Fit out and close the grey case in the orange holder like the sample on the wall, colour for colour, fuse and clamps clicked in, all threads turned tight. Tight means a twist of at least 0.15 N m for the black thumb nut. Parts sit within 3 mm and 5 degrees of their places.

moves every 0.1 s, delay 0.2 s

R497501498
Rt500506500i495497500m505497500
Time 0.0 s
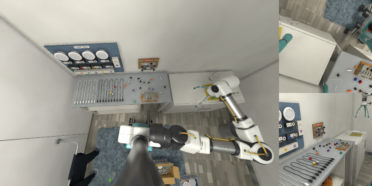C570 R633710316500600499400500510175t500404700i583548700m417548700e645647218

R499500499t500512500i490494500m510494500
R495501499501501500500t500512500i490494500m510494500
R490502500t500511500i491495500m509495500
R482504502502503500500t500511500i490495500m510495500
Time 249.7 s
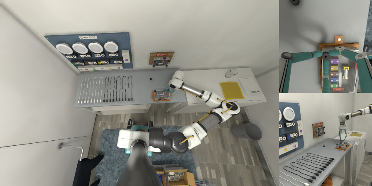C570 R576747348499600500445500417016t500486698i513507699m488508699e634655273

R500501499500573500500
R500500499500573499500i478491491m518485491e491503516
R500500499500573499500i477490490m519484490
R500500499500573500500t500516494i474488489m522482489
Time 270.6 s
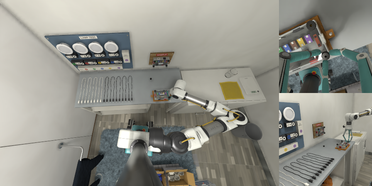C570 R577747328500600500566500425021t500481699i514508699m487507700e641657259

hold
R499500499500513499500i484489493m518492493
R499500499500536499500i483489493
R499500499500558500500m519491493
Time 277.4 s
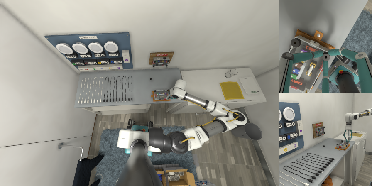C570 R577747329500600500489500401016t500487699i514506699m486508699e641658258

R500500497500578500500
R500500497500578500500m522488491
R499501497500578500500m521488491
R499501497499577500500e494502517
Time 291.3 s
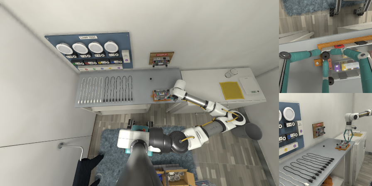C570 R576747328500600500415500552027t500480699i517510699m483510699e641660258

R499501499500497499500
hold
hold
hold
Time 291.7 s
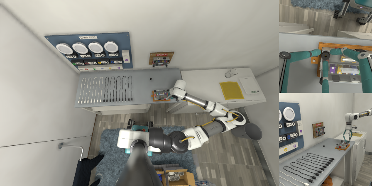C570 R576747329500600500407500537027t500480699i517510699m483510699e641660258

R499501498500500500500t500504500i496498500m504498500
hold
Rt500504500m504498500
Rt500499500i496498500m504498500
Rt500504499i494497498m506497498
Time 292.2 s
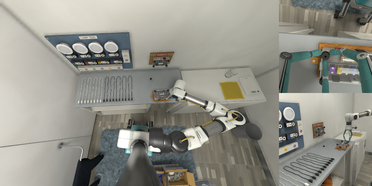C570 R576747328500600500407500537021t500483699i515508699m486508699e641660259

Rt500513495i484491493m516491493
Rt500521492i475485488m526485487
R500500499t500522491i473484487m528484486
Rm528485487
Rt500520493
hold
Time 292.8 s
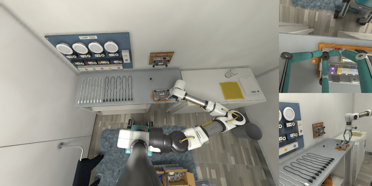C570 R576748328500600500407500537016t500486698i512508699m488507699e641660258

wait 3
R499500498500502500500
R499500498500505500500
R499500498500507500500
R499500499500508500500
R499501499500508500500
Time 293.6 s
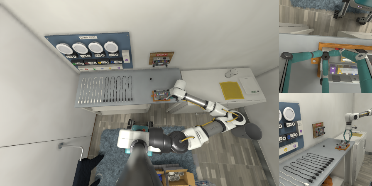C570 R576747328500600500408500539016t500486698i512508699m488507699e641660258

R499501499500508499500
R499500498500508499500
R499500498500508500500
R499500498500508500500
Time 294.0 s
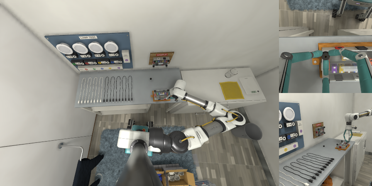C570 R576747328500600500412500547015t500486698i513507699m489508699e641660258

R499500499500507500500i472487487
R499500499500507500500
R499500499500508500500
R499500498500508500500i471488487m524482487
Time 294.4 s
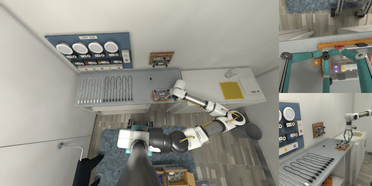C570 R576747328500600500417500555015t500486698i514506699m490509699e641660258

R499501498500508499500
R499501498500508499500i470490488
R499500498500508500500
R499500498500508500500
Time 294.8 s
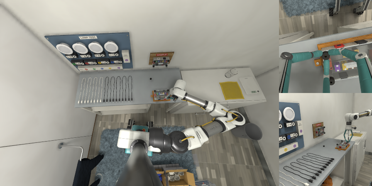C570 R576747328500600500422500562015t500486698i514506699m490509699e641661258

R499500499500508500500i469490487m524481488
R499500499500506500500
R499500499500505500500
hold
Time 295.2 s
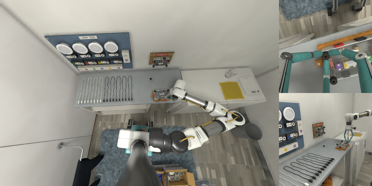C570 R576747328500600500428500569015t500486698i513506699m490509699e640661258

R499500498500503499500
R499500499500503499500m523480487
R499500499500503500500
R499500499500503500500
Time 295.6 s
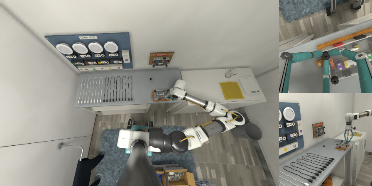C570 R576747328500600500431500572015t500486698i513507699m490508699e641661258

R499500498500503500500
Ri469491487
R499501499500503500500
R499501499500503500500
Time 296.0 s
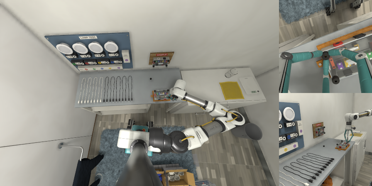C570 R576747328500600500433500574015t500486698i513507699m489508699e640661258

R499500499500503500500
R499500498500503500500
R499500498500503499500
R499500498500503499500e495498516
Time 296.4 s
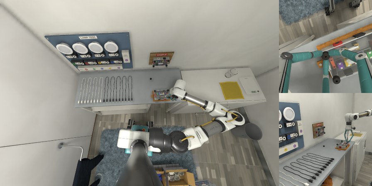C570 R576747328500600500435500576015t500486698i513507699m489508699e640661258

R499500499500503499500
R499500499500503500500
R499500499500503500500
R499501499500504500500
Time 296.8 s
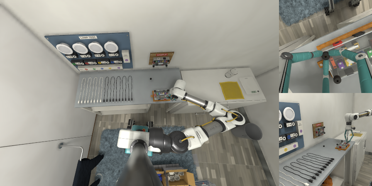C570 R576747328500600500438500578015t500486698i513507699m489508699e640660259

R499500499500506500500
R499500499500508500500
R499500498500508500500
R499501498500508500500
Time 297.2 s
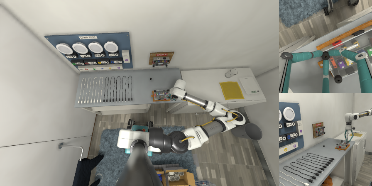C570 R576747328500600500441500581015t500486698i512507699m489508699e640660259

R499501498500508500500
R499500499500508500500t501519493i468491486m524480487
R499500499500508499500
R499500499500507499500
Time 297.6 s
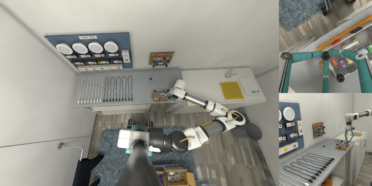C570 R576747328500600500448500586015t500486698i513507699m489508699e641660258

hold
R499500499500504500500
R499500499501503500500
R499500499501503500500
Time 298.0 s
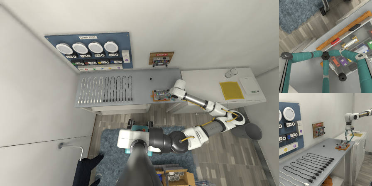C570 R576747328500600499455500589015t500486698i512507699m489508699e640660259

R499500498500503500500
R499500498500503500500
R499500499500503500500
R499501499500503500500
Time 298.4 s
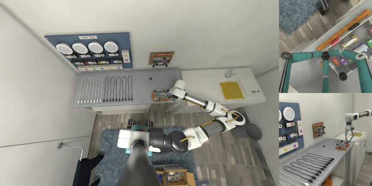C570 R576747328500600500458500591015t500486698i512507699m489508699e641660258

R499501499500503500500
R499501499500503500500
R499500499500504499500
R499500498500505499500
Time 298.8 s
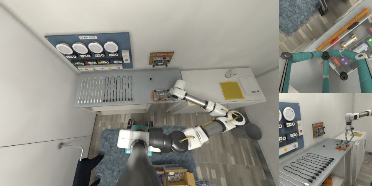C570 R576747328499600500460500592015t500486698i512507699m489508699e641660258

R499500498500507499500
R499500499500508500500t501519493i468492486m523479487
R499500499500508500500
R499500499500508500500
